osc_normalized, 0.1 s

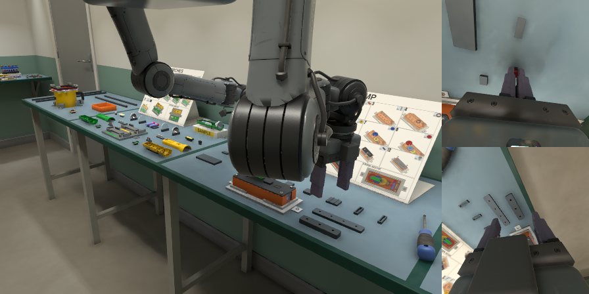R 270 -239 921, 0 1 -100, -95 31 0, 70. L 494 211 833, 0 0 -100, 100 3 0, 9. Base. Camera -362 -514 1245, 67 66 -34, 70 -71 0

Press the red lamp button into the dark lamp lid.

[0.000, 0.000, 0.000, 0.000, 0.000, 0.000, -0.49, -0.037, -0.062, 0.035, 0.000, 0.000, 0.000, 1.00, 0.000, 0.000, 0.000]
